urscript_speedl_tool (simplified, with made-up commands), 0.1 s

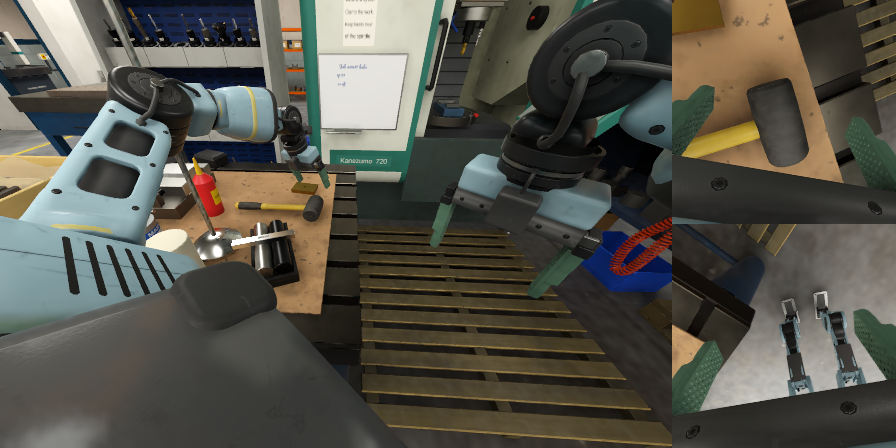R 191 218 199, 0 100 0, 73 0 -69, 110. L -77 353 668, 28 94 17, 80 -13 -59, 110. Camera 1373, 0 63 78, 100 0 0

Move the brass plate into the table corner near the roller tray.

right: speedl(in_tool([0.000, 0.000, 0.000, 0.00, 0.00, 0.00]), a=5)
right: rq_move(0)
left: speedl(in_tool([0.066, -0.117, 0.070, 0.32, 0.50, -0.34]), a=5)
left: rq_move(1)
